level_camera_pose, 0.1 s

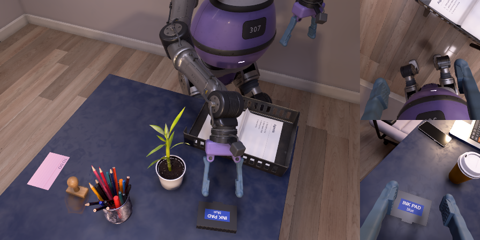R 104 646 351, -2 71 -71, -100 0 4, 66. L 394 537 852, 0 100 0, -92 0 -39, 100. Camera 807, 0 74 67, 100 0 0
R526661338498571429400500504066 L598634463500600500408500461100

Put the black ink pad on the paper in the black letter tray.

R526666338 L598639463
